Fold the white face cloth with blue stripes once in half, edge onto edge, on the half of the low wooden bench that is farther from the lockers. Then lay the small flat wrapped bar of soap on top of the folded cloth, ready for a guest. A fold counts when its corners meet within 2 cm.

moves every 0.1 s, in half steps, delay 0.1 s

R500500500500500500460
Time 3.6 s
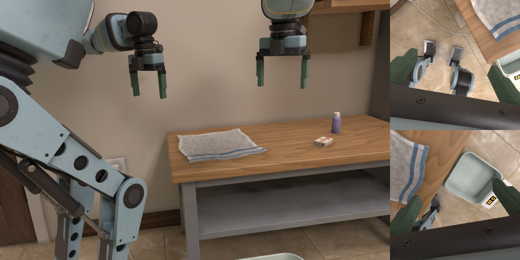C518 R557537450500600500579500439110e537472376 L459544479499600500580500440110e394498518

R490502508500502500460 L499502498
R474504520502504499460 L495506495502500499500
R453508535504506495460 L492510490505500497500
R437510549504508495460 L491512487507498498500
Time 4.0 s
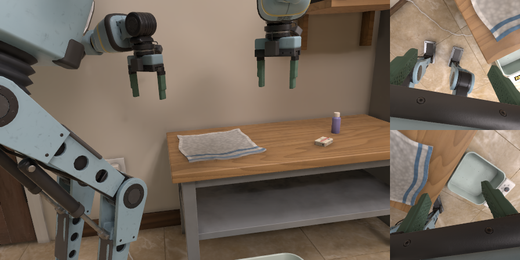C518 R551538454501600501578500437070e536475378 L458545477500600502580501440110e393499517

R426512559506510493462 L488516484507498498500
R421514562506510493500 L486520482509500496500
R419514561506510493500 L485522479510500494500
R421512563506510493500 L484522475510498494500
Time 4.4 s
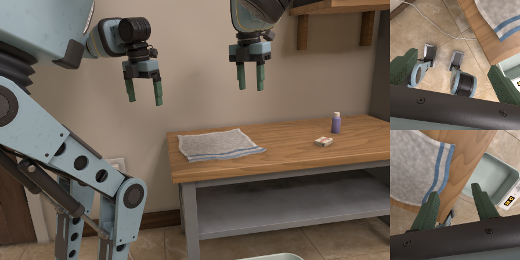C518 R534541467507600505573498431036e530485388 L455550473503600508580503441110e392501514

R421512563506512493500 L482522476512498495500
R421512562508512494500 L482524474512498495500
R421512562508510494500 L484524475510498494500
R421514562506510493500e458534563 L482524476510498494500
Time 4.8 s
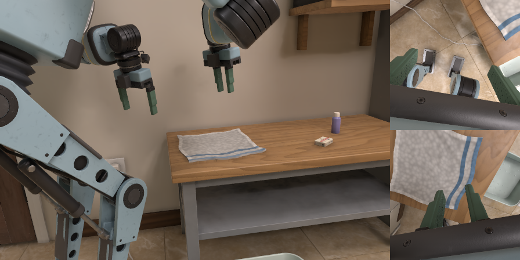C518 R516544481512599509567499425032e522495400 L451555468507598516582504442110e390504509

R419514561505510495500e456530565 L482524476512500495500
R421512562505510495500e449528565 L482524476512500495500
R421512562506510493500e445526566 L482524476512498495500
R421512562506512493500e441520565 L483522477510498494500
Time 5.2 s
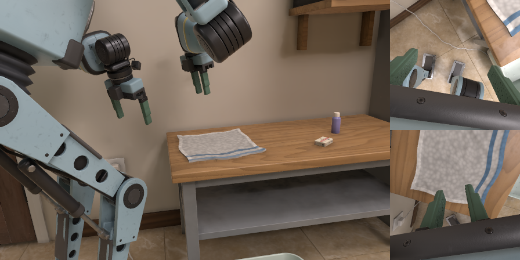C518 R499547495518598511560498420032e511501415 L447560463510596525582506443110e389506505

R421512562506512493500e439516564 L483520477509498496500
R421512562506510493500e437512564 L485520479509498496500
R422514558506510493500e436508559 L488518482507500496500
R427512557506510493500e437500556 L491514487507500498500
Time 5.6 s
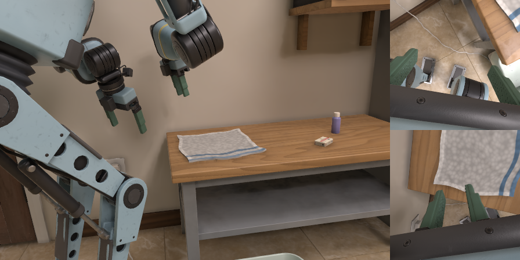C518 R481550508524596514553499415032e497504429 L444564458513594532583507445110e388508500

R440510546505506495500e448496546 L492510490505500497500
R461506531505504497500 L494508492502498499500
R479502515 L495504495
R492500506
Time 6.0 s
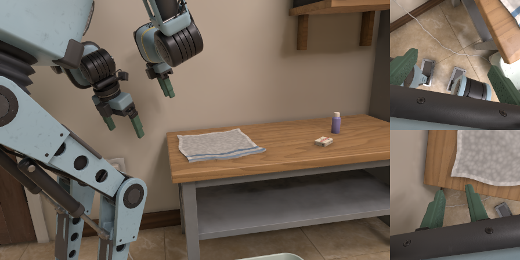C518 R472551516527595516550500413032e488503436 L443566456514593534584508446110e388509498

L500500500
hold
hold
R501506498 L498506499e505504504
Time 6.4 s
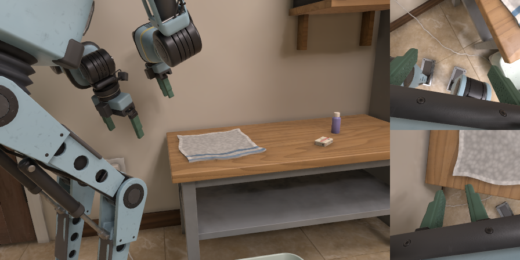C518 R472551516527595516550500413032e488503437 L443566456514593534584508446110e387509498

R499522498e500520500 L499520498e504518501
R499538498498500501500e500536500 L499534498e501534498
R499548498e498544499 L499546498e499544498
R500550500e498546499 L500550500e499544498
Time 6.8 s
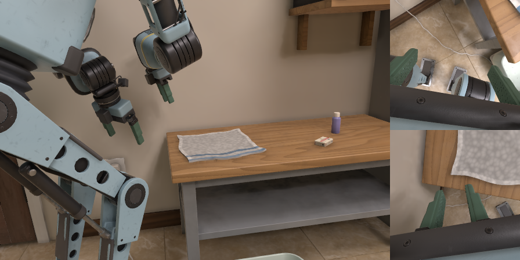C518 R471559515526595515550499413032e488510436 L442573456514593534584508446110e388515497

R500544500e500542500 L500546500e500542500
R502538501e502540501 L502540501e499540502
R501536502e502540501 L501536502e499540502
R501534502e501540502 L501536502e501540502
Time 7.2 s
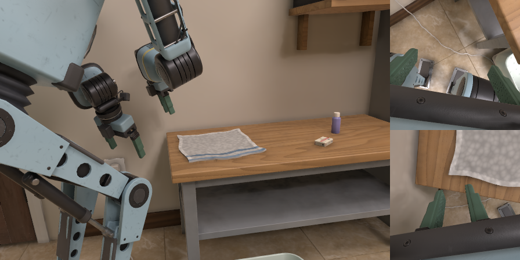C518 R472568515526595515550499413032e488519436 L442583456514593534584508446110e388524497

R501526502502500499500e505540504 L501528502e503538505
R501512502e506524502 L503514503e503524503
hold
hold
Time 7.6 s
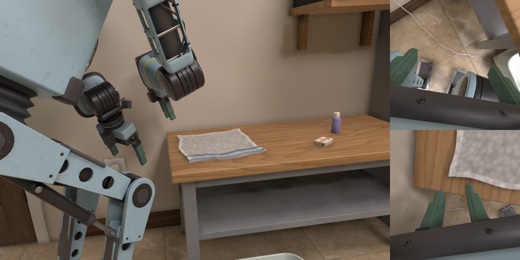C518 R472572516527595516550500413032e489525437 L443587456514593534584508446110e388530498

hold
hold
R505518504
R511536507
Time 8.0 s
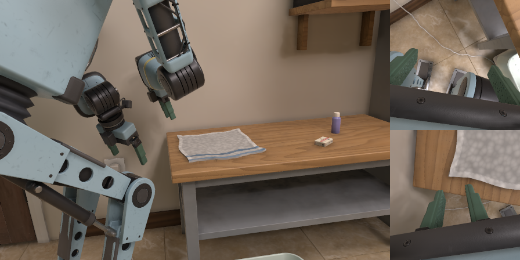C518 R472573516527595516550500413032e489524437 L443587456514593534584508446110e388529498

R516550511500502500500
R517556513
R514548510
R511534507
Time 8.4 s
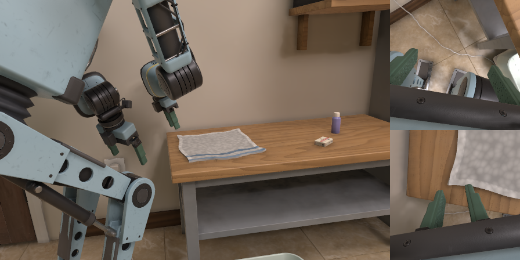C518 R476584518527595515549500413032e487524438 L443587456514593534584508446110e388529498

R505518504
hold
hold
R507516504
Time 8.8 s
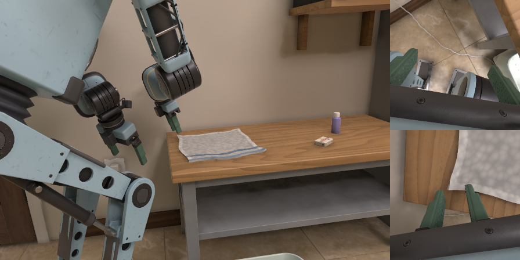C518 R476586519527595516549500413032e487524438 L443587456514593534584508446110e388529498

R514530508
R514532508
R512530508500502500500
R509518505
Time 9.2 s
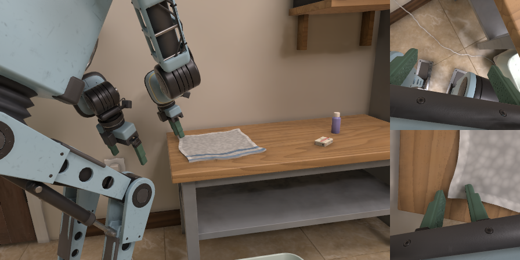C518 R479593521527595515549500413032e486523440 L443587456514593534584508446110e388529498

R504510501500500500493
R505510497 L500500500
R506510493500500500490
R505510491
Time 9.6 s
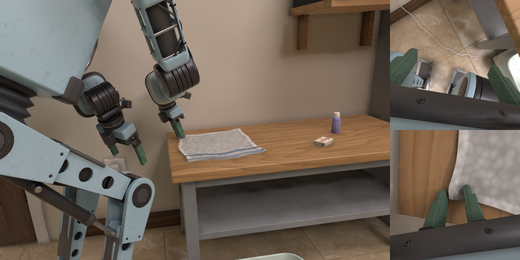C518 R480593520528595515549499413019e486523440 L443587456514593534584508446110e388529498

R505510491501500502495
R505510489
R505510491500500500493
R506510487498500499493e510500494
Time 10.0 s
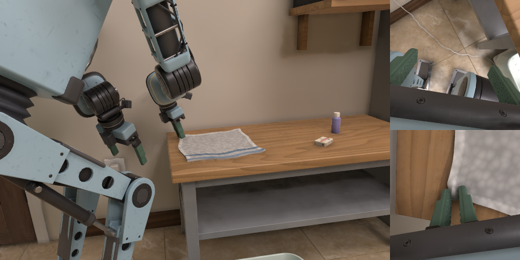C518 R481593519528595515549500413005e487524438 L443587456514593534584508446110e388529498

R505510491
R505510489
R505508491
hold
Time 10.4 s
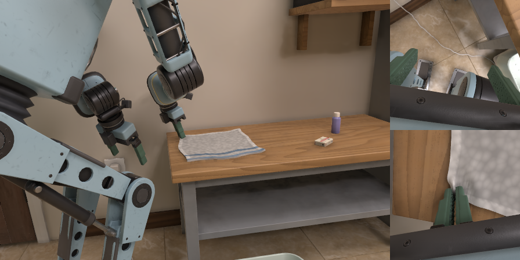C518 R481593518527595516549500413005e488524438 L443587456514593534584508446110e388529498

R502504492
R505486481500506500500
R506466469499512502500
R508450455499520502500
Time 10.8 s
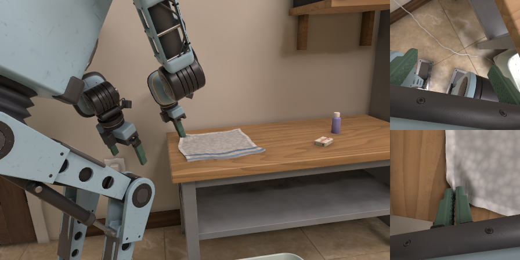C518 R482589515527595514545500411005e490525434 L443587456514593534584508446110e388529498

R508444440498526501500
R511450428498530501500
R513456423499534502500e511514443
R512468416499534502500e510512439
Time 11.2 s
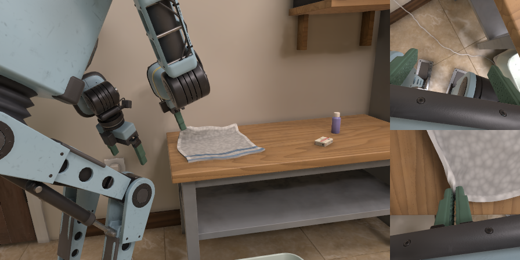C518 R484578500528596508525501403005e493528423 L443587456514593534584508446110e388529498

R513480414499534502500
R513492414498536501500
R512500416498534501500
R510514424500526500500
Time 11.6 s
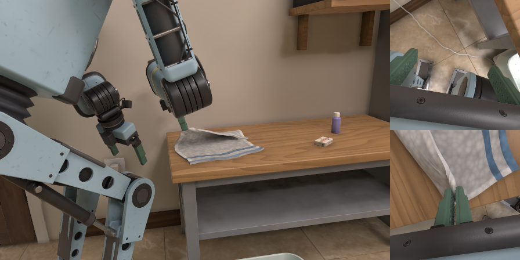C518 R487575482528596500499500400005e492531408 L443587456514593534584508446110e388529498

R510528434500518500500
R507536452e506496454
R505534468
R502522484
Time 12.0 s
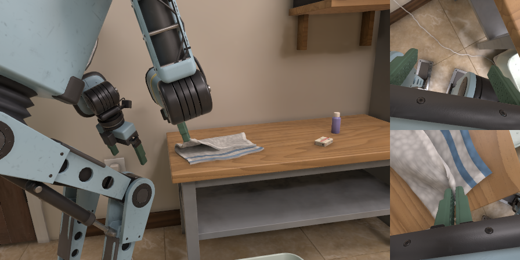C518 R488582471528596498491501400005e493530397 L443587456514593534584508446110e388529498

R502508494
hold
hold
hold
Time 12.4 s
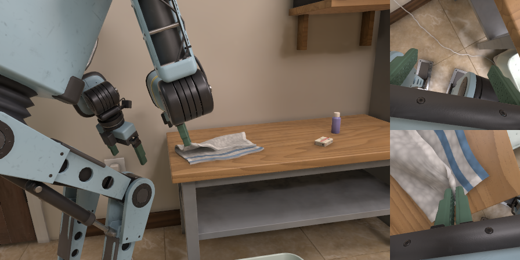C518 R489583470528596498491500400005e493530396 L443587456514593534584508446110e388529498

hold
hold
hold
hold
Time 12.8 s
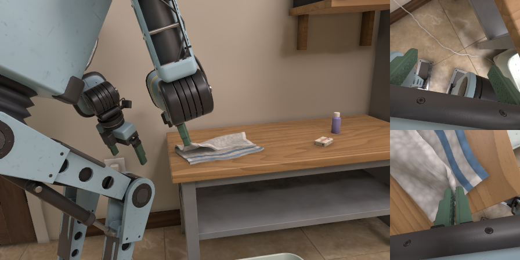C518 R489583470528596498491500400005e493530396 L443587456514593534584508446110e388529498

R499478502500494500500
R499454504500488500500
R500444506500484500500
R501448504500486500500
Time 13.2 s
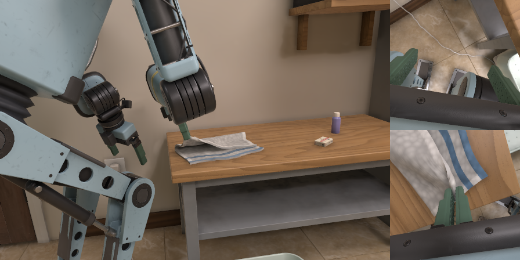C518 R488575471528596500499501400005e495530397 L443587456514593534584508446110e388529498

R504470495500492500500
R504498486
R504530486e508496486
R504550493
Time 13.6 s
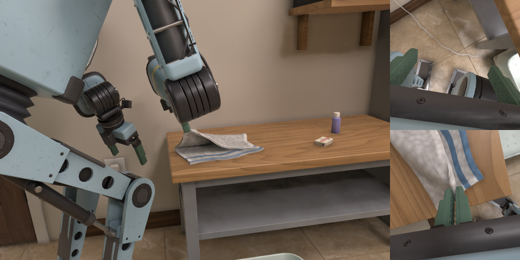C518 R489574469527596501503501400005e497529395 L443587456514593534584508446110e388529498

R505554491
R503544488
R500526492
R501508498500498500500
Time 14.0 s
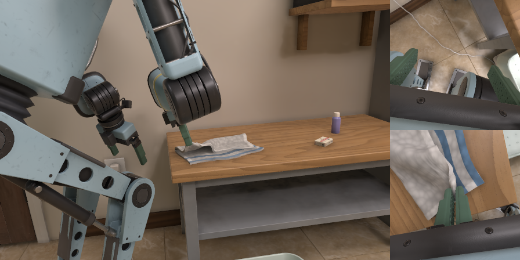C518 R490583467527596501503501400005e496529392 L443587456514593534584508446110e388529498

hold
hold
hold
hold
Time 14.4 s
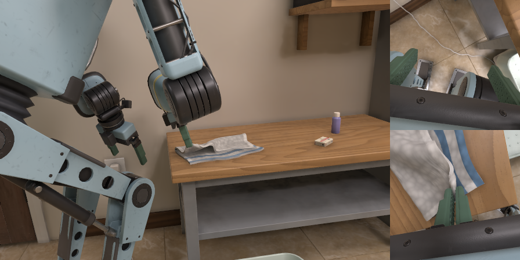C518 R490583467527596501504500400005e496529392 L443587456514593534584508446110e388529498

R502510492
R504522486
R504526485
R504526485
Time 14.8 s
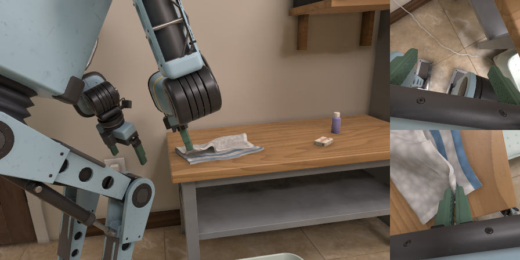C518 R490587465527596501503500400005e496528390 L443587456514593534584508446110e388529498

R505524489
R504520495
R501512498
R498504499500500500517
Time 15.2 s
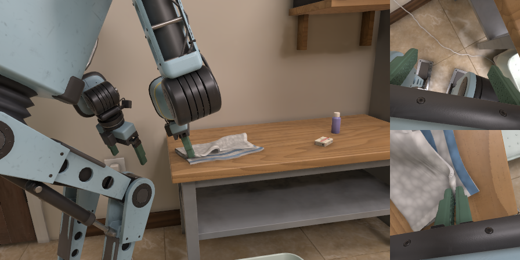C518 R491591463528596501503500400005e496528388 L443587456514593534584508446110e388529498

hold
hold
hold
Re508498502
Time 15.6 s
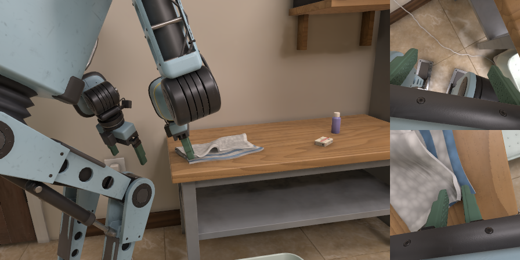C518 R491591463528596501503500400022e496528388 L443587456514593534584508446110e388529498

R501496496
R505492489
R508494477
R510496470
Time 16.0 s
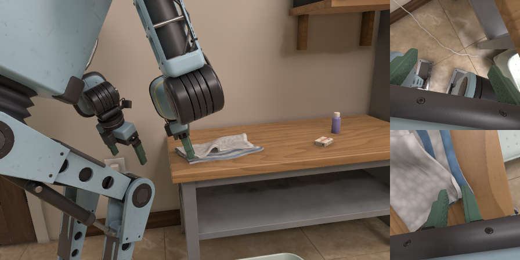C518 R492590460528596501503500400022e498527386 L443587456514593534584508446110e388529498

R510496472
R508494477
R504494486
R501498496
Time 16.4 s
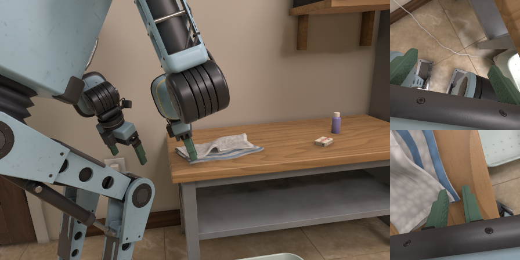C518 R493589455527596501503501400022e499525381 L443587456514593534584508446110e388529498

hold
hold
R498476506500500500510
R500454515
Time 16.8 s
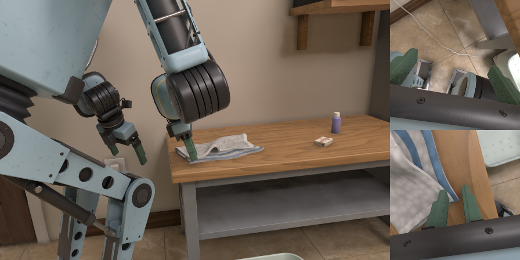C518 R493587456528596501503500400028e499525381 L443587456514593534584508446110e388529498

R522452525499492504500e528494520
R547466532496482507500e548486523
R572484534495474509500e558480524
R586498536495470511500e560474523
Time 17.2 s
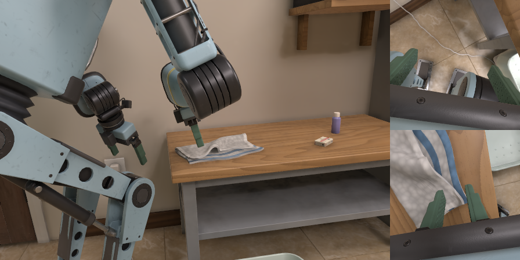C518 R503579462523597502515499401032e508523386 L443587456514593534584508446110e388529498

R593504538497468512500e560470524
R593504540497468512500
R593504538495468511500
R591504537495468511500
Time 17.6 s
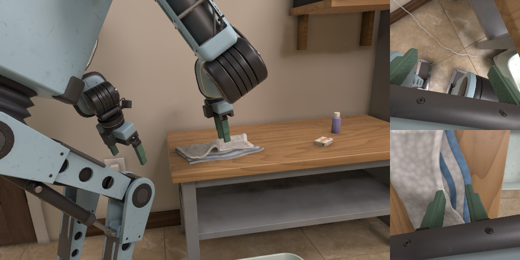C518 R523580471513599503539498408032e520517392 L443587456514593534584508446110e388529498

R590504535497468512500
R584504533497470512500
R567502527497476510500
R545502518498484506500
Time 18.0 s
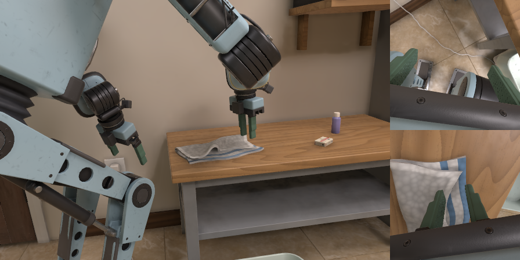C518 R541581478504600503557500418032e527512401 L443587456514593534584508446110e388529498

R523500508499492502500
hold
hold
hold
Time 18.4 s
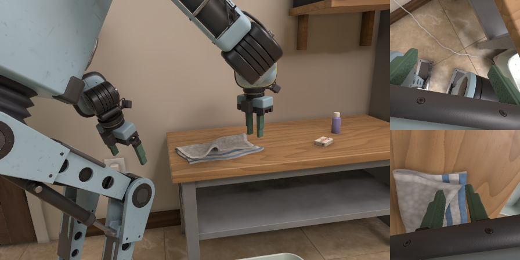C518 R544581479503600503560501420032e528511403 L443587456514593534584508446110e388529498

R492516498
R486532496
R486536496
R490534497
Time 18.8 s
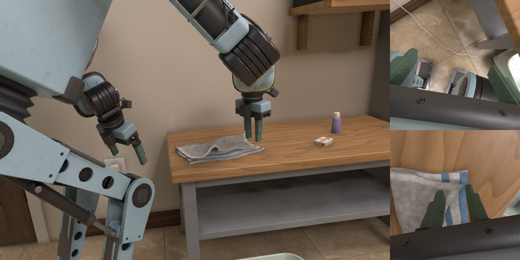C518 R542586478503600503560501420032e526513403 L443587456514593534584508446110e388529498

R495530496
R498524499
R500514500
R499506502500500500494
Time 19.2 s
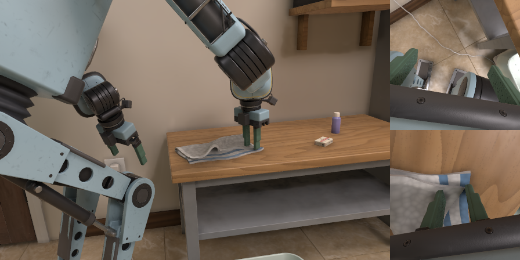C518 R541591478503600503560500420032e524514404 L443587456514593534584508446110e388529498

R499502504
R496500505500500500490
R496500505
R496500505500500500496
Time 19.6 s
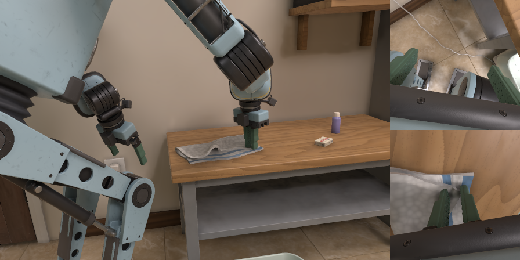C518 R541592479503600503560500420018e523515405 L443587456514593534584508446110e388529498

R496500505
R496500505500500500493
R496500507500500500493
R496500507
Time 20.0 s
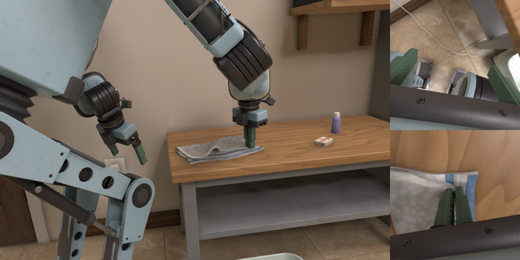C518 R540592480503600503560500420005e523515406 L443587456514593534584508446110e388529498

R495500505
R498500501500500500495
hold
R502498501
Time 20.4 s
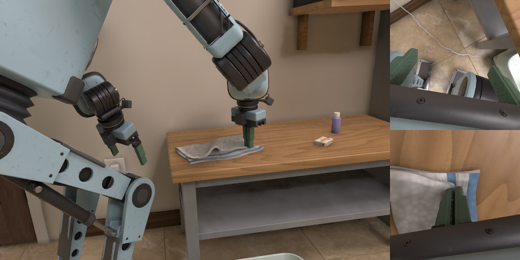C518 R539591481503600503560500420003e523515407 L443587456514593534584508446110e388529498

R506488500
R514482502
R522488504
R526500505
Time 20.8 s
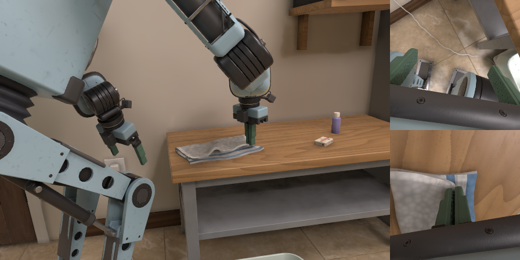C518 R542589481503600503560500420003e524514407 L443587456514593534584508446110e388529498

R518510503
R506516502
R500512500
R500504500
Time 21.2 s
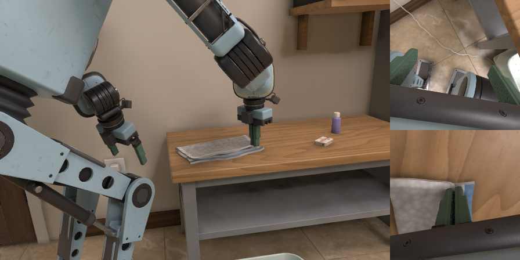C518 R544591482503600503560500420003e524514409 L443587456514593534584508446110e388529498

hold
hold
R500500500500500500519
hold
